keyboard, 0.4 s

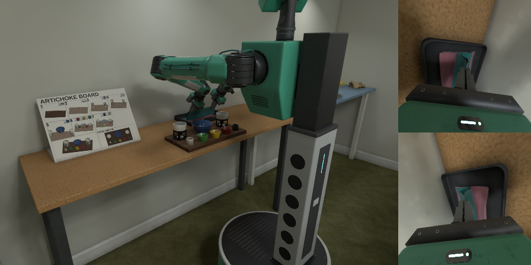R 91 448 1712, -35 82 45, 51 57 -64, 2. L -53 449 1594, -36 82 45, -52 -57 63, 2. Base. Camera 523, 0 35 94, 100 1 0

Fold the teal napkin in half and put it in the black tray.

R> d11 f16 s13 x2 L> d10 f16 s12 x2
